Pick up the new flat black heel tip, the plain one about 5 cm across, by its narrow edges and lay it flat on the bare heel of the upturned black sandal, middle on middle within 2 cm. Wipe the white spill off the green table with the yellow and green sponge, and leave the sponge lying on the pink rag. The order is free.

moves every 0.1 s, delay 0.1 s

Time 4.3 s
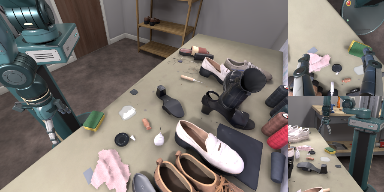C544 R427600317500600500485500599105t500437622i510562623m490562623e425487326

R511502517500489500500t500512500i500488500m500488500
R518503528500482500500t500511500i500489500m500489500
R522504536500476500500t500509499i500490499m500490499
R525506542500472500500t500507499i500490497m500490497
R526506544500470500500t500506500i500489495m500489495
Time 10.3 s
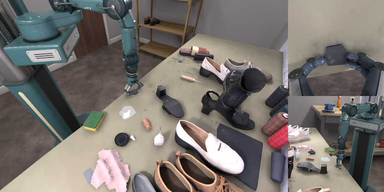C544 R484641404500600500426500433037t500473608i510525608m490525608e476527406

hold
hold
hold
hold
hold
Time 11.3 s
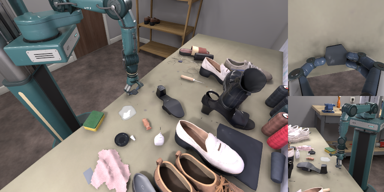C544 R484641404500600500426500433037t500473608i510525608m490525608e476527406

R500500499e501500500
R499496499
R499491499
R499486499
R500482499t500504499i500497500m500497500
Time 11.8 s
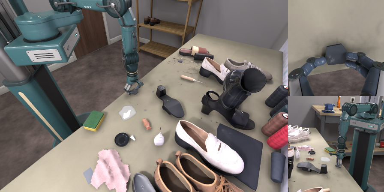C544 R484639404500600500426500433036t500473608i510525609m490524609e475526406

R503473499
R507464498
R514459497i500497499m500497499
R522458496e523458489
R529461494e512465483
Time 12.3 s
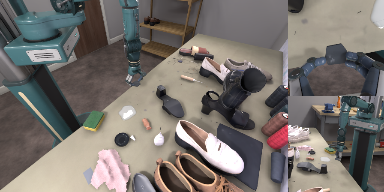C544 R489622404501600500426500433036t500474608i510525609m490524609e479510405

R537461493e485477503
R548465490
R553473484
R549488486
R543500492
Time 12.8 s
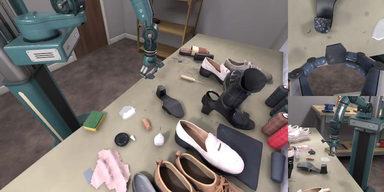C544 R511608401500600500426500433035t500474608i510524609m490524609e479502404

R533501494
R521500497
R509499499
hold
hold
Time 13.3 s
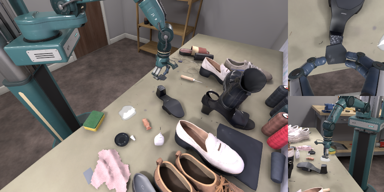C544 R523608399500600500426500433035t500474608i510524609m490524609e483510403

hold
hold
hold
R499499499
R499499498
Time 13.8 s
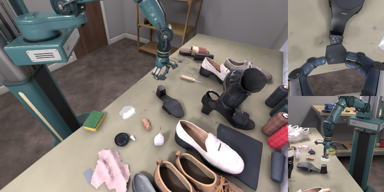C544 R523609399500600500426500433035t500474608i510524609m490524609e483510403

hold
hold
hold
R499507499
R500516498
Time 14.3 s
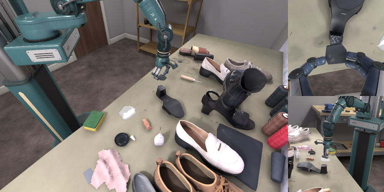C544 R523610398500600500426500433036t500474608i510524609m490524609e483511402

R500525497
R501530497
R500528498
R499522498
R499515498
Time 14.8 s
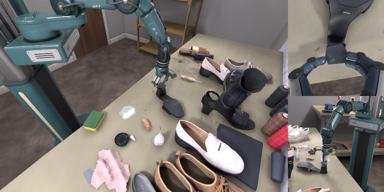C544 R524623398500600500426500433036t500474608i510524609m490524609e486521401

R499510499
R499505500i500497499m500496498
hold
hold
R499500499t500503499m500497500
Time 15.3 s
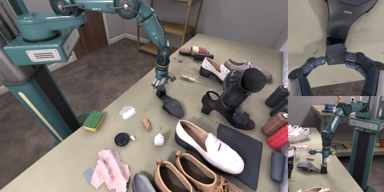C544 R524626397500600500426500433035t500474608i510523608m490524608e486526401

R499499499t500501500i500500501m500499500
R499497499t500499500i500501500m500501500
R499496500t500497500i500503500m500502500
R499495500t500496500i500505500m500504500
R498495499t500493502i500510504m500509504
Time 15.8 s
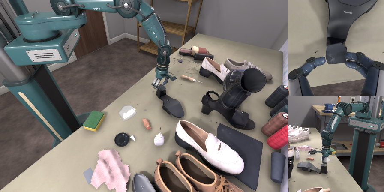C544 R524625398500600500426500433037t500472608i510523608m490525608e486525401

Rt500494503i500509504
Rt500495503i500507504m500506504
hold
Rt500499501i500502501
R500497499t500499502i500504504m500503504
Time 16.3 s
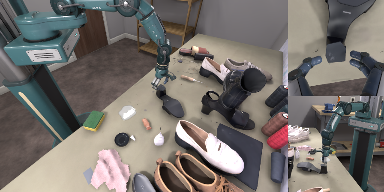C544 R524624398500600500426500433053t500465612i510533613m490534613e486524401

R499489499t500492509i500512510m500512510
R497480498500499500500t500485510i500516510m500516510
R490477494500492500500t500476508i500525507m500525507
R482478489500483500500t500479504i500518503m500517503
R471486483500476500500t500485500i500512500m500512500
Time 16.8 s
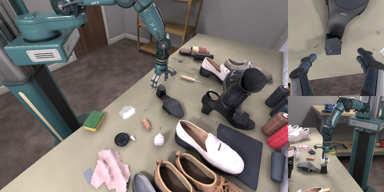C544 R521616396500600500432500427094t500447623i510556624m490556624e485516401

R463495477500471501500
R460499475500468501500
R461499476500467501500
R458499474500467500500
R454500472500467500500
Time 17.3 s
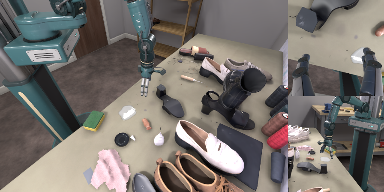C544 R502614385500600500481500402105t500436622i510563623m490563623e480505392

R452500471500467501500
R453500471500467501500
R457500473500470500500e477497473
R460499476500472500500
R459499477500472501500
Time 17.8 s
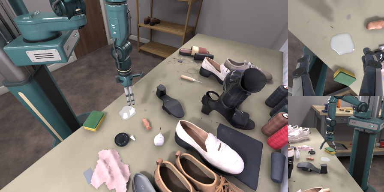C544 R478614370501600500538500408105t500436622i510563623m490563623e473500375

R456499474500470501500
R454499470500468501500
R453499469499468501500
R454500471499469500500
R455500474500470500500
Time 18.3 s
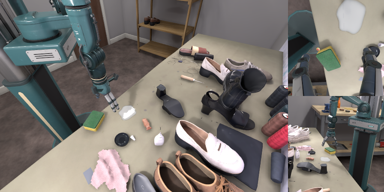C544 R452614354501600500585499448105t500436622i510563623m490563623e447500362

R462500478500474501500
R473499483500482501500
R485499490500490501500
R494500496
R498500499499499500500
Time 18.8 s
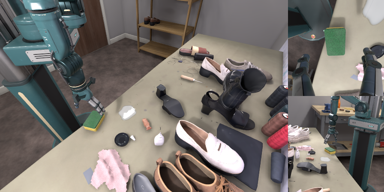C544 R439614347500600500597500475105t500436622i510563623m490563623e437500355

hold
R500500500500500500500
R500500500
hold
hold
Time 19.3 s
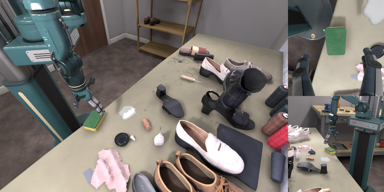C544 R439614347500600500597500475105t500436622i510563623m490563623e437500355

hold
hold
hold
hold
hold
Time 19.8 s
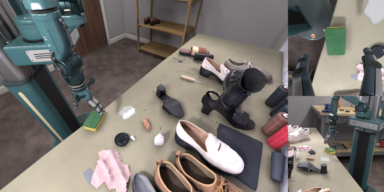C544 R439614347500600500597500475105t500436622i510563623m490563623e437500355

hold
hold
hold
R499507500t500509501i500492500m500492500
R499516500t500513501i500488500m500488500
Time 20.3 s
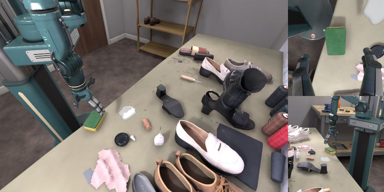C544 R439615347500600500597500475105t500437622i510561624m490561623e437501355

R499526501500501500500t500512500m500489500
R499532501t500509499i500490499m500490499
R499532500t500507499i500490499m500489499
R500529500t500506500i500489500m500489500
R500523500t500506500i500488500m500488500
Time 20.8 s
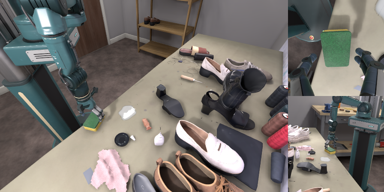C544 R439631347500600500597500474075t500453622i510544623m490543623e437517355

R499516500t500506500i500487500m500487500
R499508500t500507500i500489500m500489500
Rt500508500i500495500m500495500
Rt500508500i500495500m500495500
Rt500509500i500495500
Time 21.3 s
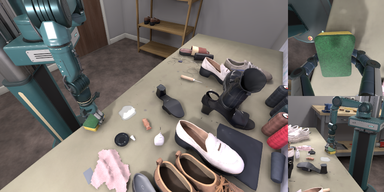C544 R439635347500600500597500474058t500462622i510534623m490534623e437521355

Rt500505500i500493500m500493500
Rt500521496i500480497m500480497
Rt500534489i500469492m500469492
Rt500537486i500467490m500467490
Rt500527489i500474492m500474492
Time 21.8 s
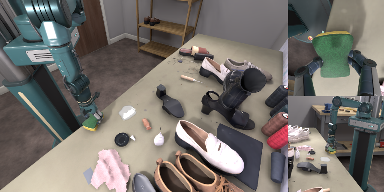C544 R439635347500600500597500474029t500477620i510521622m490521622e437521355

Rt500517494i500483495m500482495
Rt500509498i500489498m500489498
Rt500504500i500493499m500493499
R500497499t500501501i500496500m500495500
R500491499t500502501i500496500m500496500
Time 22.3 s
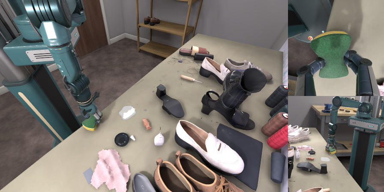C544 R439635347500600500597500474024t500478621i510517622m490517622e437521355

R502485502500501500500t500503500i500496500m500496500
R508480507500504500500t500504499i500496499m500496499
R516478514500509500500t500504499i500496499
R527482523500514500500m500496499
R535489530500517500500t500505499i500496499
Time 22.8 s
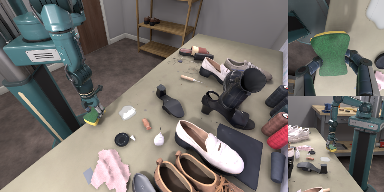C544 R446625353500600499593500463035t500471623i510520624m490520624e443511361

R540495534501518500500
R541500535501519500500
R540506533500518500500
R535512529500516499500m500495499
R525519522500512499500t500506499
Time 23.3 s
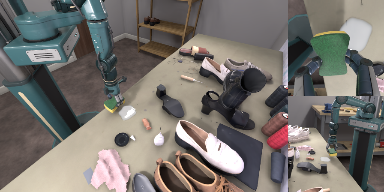C544 R467626371499600500576500435036t500469623i510521624m490521624e461513377

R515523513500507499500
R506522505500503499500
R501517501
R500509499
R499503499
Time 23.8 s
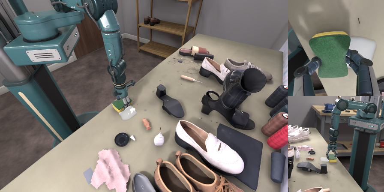C544 R471635374500600499571500429037t500469623i510521624m490521624e464522380

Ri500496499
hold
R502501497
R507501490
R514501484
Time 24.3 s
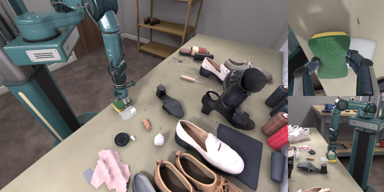C544 R473636373500600499571500429038t500468623i510521624m490520624e466522379

R519501480m500496499
R521501477
R522501476
R521500477
R518500478
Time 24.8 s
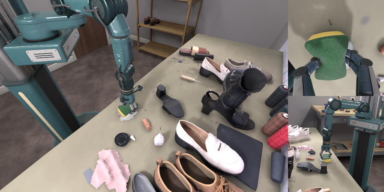C544 R482636364499600500571500429037t500467623i510520624m490519624e474522371

R514500478
R501500477
R488500478
R480500487
R477500499
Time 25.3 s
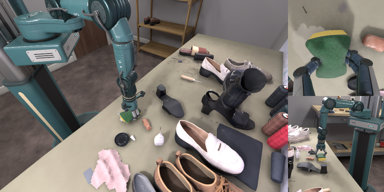C544 R483636354500600500571500429038t500467623i510520624m490519624e477522360

R476500510
R475501517
R475501520
R476501521
R478501519
